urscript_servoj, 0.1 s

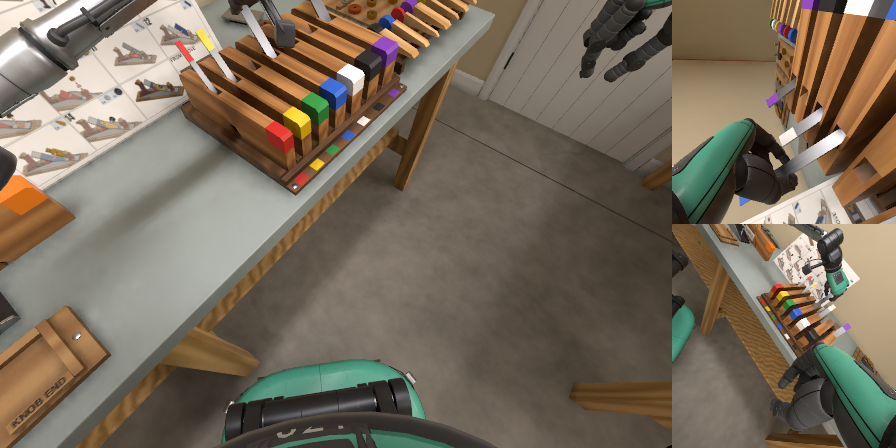R joints 66 81 -35 90 117 -90 -59, 472 -403 970, 0 -1 -100, 34 94 0, 6, tips 15 32 124, 16 62 125, 7 44 74, -10 40 66, -21 39 59. L joints 88 17 -68 75 26 -67 -5, 735 58 937, 52 51 -68, -70 72 0, 4, tips 16 -33 125, 15 -62 125, 7 -44 67, -10 -41 60, -22 -40 55. Torso joints 172. Base. Camera 167 -11 1196, 48 -9 -87, -14 -99 3
servoj([1.1527, 1.4192, -0.6187, 1.5792, 2.0455, -1.5712, -1.0290]) # right
rq_move(239) # right
set_thumb([0.015, 0.032, 0.124]) # right
set_index([0.016, 0.062, 0.125]) # right
set_middle([0.007, 0.044, 0.074]) # right
set_ring([-0.010, 0.040, 0.066]) # right
set_little([-0.021, 0.039, 0.059]) # right
servoj([1.5272, 0.3007, -1.1824, 1.3174, 0.4506, -1.1759, -0.0872]) # left
rq_move(243) # left
set_thumb([0.016, -0.033, 0.125]) # left
set_index([0.015, -0.062, 0.125]) # left
set_middle([0.007, -0.044, 0.067]) # left
set_ring([-0.010, -0.041, 0.060]) # left
set_little([-0.022, -0.040, 0.055]) # left
set_torso([0.172])
set_base([0.000, 0.000, 0.0000])

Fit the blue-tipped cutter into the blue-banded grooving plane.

set_index([0.015, 0.062, 0.125]) # right
set_ring([-0.010, 0.040, 0.065]) # right
servoj([1.5237, 0.3020, -1.1839, 1.3249, 0.4459, -1.1799, -0.0816]) # left
rq_move(255) # left
set_thumb([0.015, -0.039, 0.123]) # left
set_index([0.016, -0.055, 0.124]) # left
set_ring([-0.011, -0.042, 0.059]) # left
set_little([-0.021, -0.040, 0.054]) # left
set_base([0.000, 0.000, -0.0006])
